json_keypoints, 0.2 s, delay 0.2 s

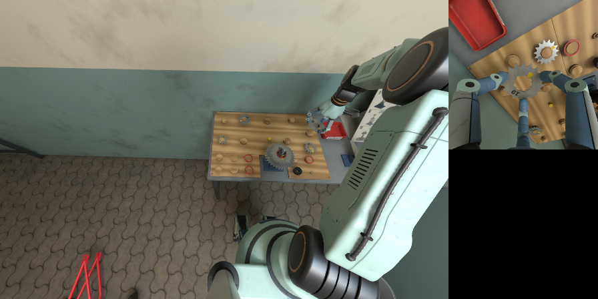R 504 -227 916, 1 -1 -100, -55 84 -1, 62, tips 0 -38 147, 34 20 147, -33 19 147. Base. Camera 36 212 1507, 46 2 -89, 4 -100 0
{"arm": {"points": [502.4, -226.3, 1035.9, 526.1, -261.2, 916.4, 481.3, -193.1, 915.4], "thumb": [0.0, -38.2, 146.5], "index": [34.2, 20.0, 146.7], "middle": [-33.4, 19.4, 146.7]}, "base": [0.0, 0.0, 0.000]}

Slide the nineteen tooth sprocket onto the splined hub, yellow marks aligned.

{"arm": {"points": [446.3, -160.0, 1083.4, 460.3, -191.7, 963.7, 434.0, -130.2, 963.1], "thumb": [0.0, -31.3, 145.6], "index": [25.2, 14.9, 144.7], "middle": [-24.3, 14.3, 144.0]}, "base": [0.0, 0.1, 0.000]}
